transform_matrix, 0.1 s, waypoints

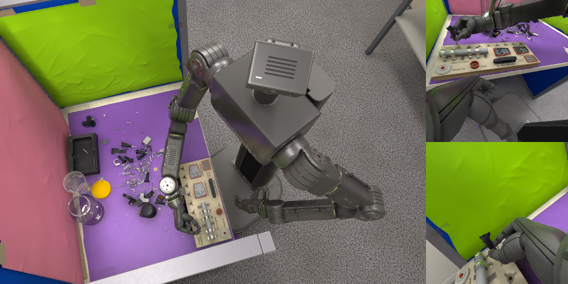R 370 120 60, -42 85 -32, 90 44 -1, 1, tips 13 30 105, 13 49 106, 5 37 55, -8 35 49, -18 34 45. L 120 128 41, -48 -49 -73, -88 30 38, 81, tips 13 10 103, 18 -89 104, 3 -90 105, -11 -90 102, -24 -88 86. Base. Camera 457 249 1385, -25 -26 -93, -79 61 4
right matrix: -0.128 0.900 -0.416 0.370 0.297 0.435 0.850 0.120 0.946 -0.014 -0.323 0.060; gripper: 0.001; thumb: 0.013 0.030 0.105; index: 0.013 0.049 0.106; middle: 0.005 0.037 0.055; ring: -0.008 0.035 0.049; little: -0.018 0.034 0.045
left matrix: -0.034 -0.876 -0.482 0.120 -0.818 0.302 -0.490 0.128 0.575 0.377 -0.726 0.041; gripper: 0.081; thumb: 0.013 0.010 0.103; index: 0.018 -0.089 0.104; middle: 0.003 -0.090 0.105; ring: -0.011 -0.090 0.102; little: -0.024 -0.088 0.086
base: 0.000 0.000 0.000

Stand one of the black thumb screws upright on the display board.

right matrix: -0.131 0.901 -0.413 0.368 0.302 0.433 0.849 0.121 0.944 -0.013 -0.329 0.057; gripper: 0.000; thumb: 0.013 0.037 0.103; index: 0.014 0.042 0.103
left matrix: -0.034 -0.876 -0.482 0.120 -0.818 0.302 -0.490 0.127 0.574 0.377 -0.727 0.041
